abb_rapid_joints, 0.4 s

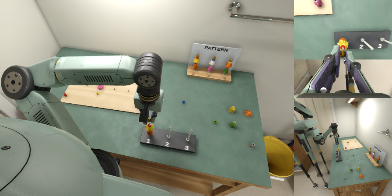R joints -59 108 57 136 54 97 95, 483 -77 165, 0 0 -100, 0 -100 0, 13. Torso joints 574. Base. Camera 178 -151 738, 56 15 -82, 22 -97 -2
MoveAbsJ [-59.2,108.2,57.1,136.4,53.7,97.4,94.8], vmax, fine, tool0;
g_MoveTo 12.8;
Set_torso [574.1];
Set_base [0.0,0.0,0.0];

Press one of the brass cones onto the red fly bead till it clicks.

MoveAbsJ [-59.2,106.9,59.6,138.4,56.2,95.9,94.2], vmax, fine, tool0;
g_MoveTo 0.0;
Set_base [0.1,0.0,0.0];
